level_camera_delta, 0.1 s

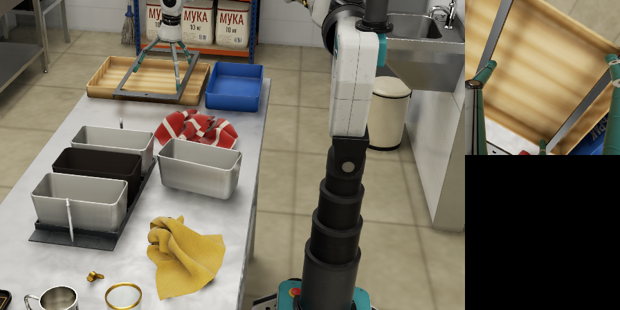R -208 888 2008, -11 99 2, 99 11 -12, 175, tips 0 -112 194, 117 67 179, -116 67 180. Base. Camera 926, 2 51 86, 100 -3 0

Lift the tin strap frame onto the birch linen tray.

R500497500500500500500t500469479i508518486m491517486 B500500500
